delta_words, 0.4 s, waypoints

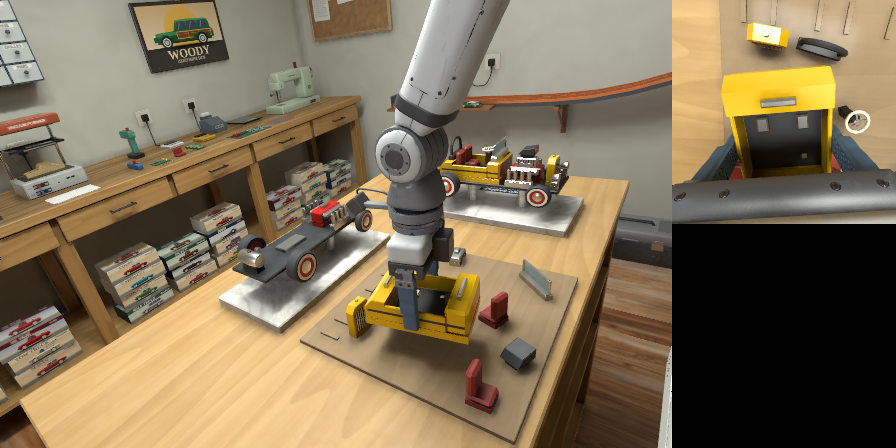R 70 363 467, 0 100 0, 46 0 89, 92. Camera 451, -7 43 90, 99 15 0

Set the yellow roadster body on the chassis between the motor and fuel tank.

R left 50 up 80 away 50 ccw 18 close 10
